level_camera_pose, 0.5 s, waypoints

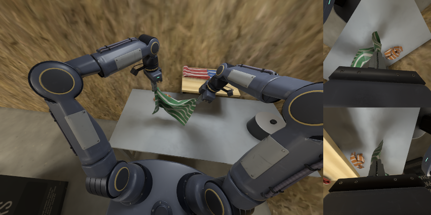R 215 481 420, -28 95 11, -23 5 -97, 2. L -40 408 455, 5 100 1, -53 2 85, 2. Base. Head 8 52. Camera 790, 0 79 61, 100 0 0
R554620355472595511477505403002 L490602364505600501447502585002 B500500500 E500500

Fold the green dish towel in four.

R559616355481598506482503402002 L489607364509600500481502598000 E499500
